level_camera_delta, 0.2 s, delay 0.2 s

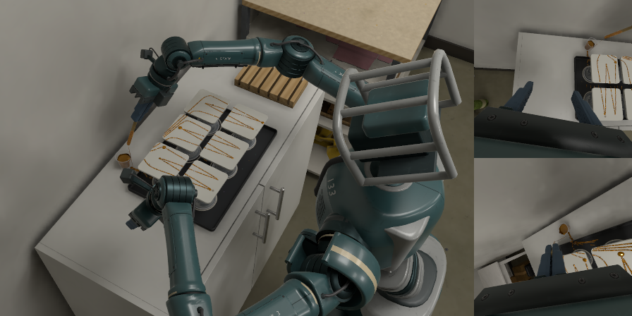R -223 1013 886, -51 84 -20, 57 50 65, 1. L -174 1011 604, -39 86 31, 62 0 78, 76. Base. Camera 2002, 2 80 60, 100 -3 0

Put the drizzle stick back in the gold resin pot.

R473566515499500501499 L500500500500500500500 B500500500
